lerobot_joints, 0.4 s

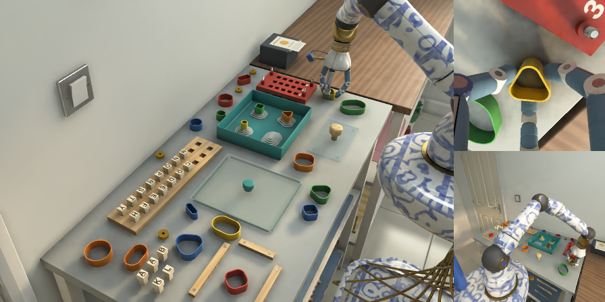R joints 3 54 -48 94 52 64 20, 471 -245 20, 0 19 -98, -2 -98 -19, 31, tips 0 -23 146, 22 12 147, -20 11 147. Torso joints 560. Base. Camera 129 1099 864, 37 -68 -64, -87 -49 2
{"j1.pos": 3.3, "j2.pos": 54.2, "j3.pos": -47.5, "j4.pos": 94.1, "j5.pos": 52.1, "j6.pos": 64.0, "j7.pos": 20.3, "grip.pos": 22, "thumb_x.pos": 0.0, "thumb_y.pos": -23.0, "thumb_z.pos": 146.3, "index_x.pos": 21.5, "index_y.pos": 12.1, "index_z.pos": 146.8, "middle_x.pos": -20.1, "middle_y.pos": 11.1, "middle_z.pos": 146.8, "t1.pos": 560.4, "forward.pos": 0.0, "left.pos": 0.0, "turn_left.pos": 0.0}

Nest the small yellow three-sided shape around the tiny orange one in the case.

{"j1.pos": -0.7, "j2.pos": 49.1, "j3.pos": -48.7, "j4.pos": 93.0, "j5.pos": 44.9, "j6.pos": 68.1, "j7.pos": 15.0, "grip.pos": 12, "thumb_x.pos": 0.0, "thumb_y.pos": -20.2, "thumb_z.pos": 145.2, "index_x.pos": 16.8, "index_y.pos": 10.1, "index_z.pos": 145.2, "middle_x.pos": -15.4, "middle_y.pos": 8.4, "middle_z.pos": 144.7, "t1.pos": 560.2, "forward.pos": 0.0, "left.pos": 0.0, "turn_left.pos": 0.0}
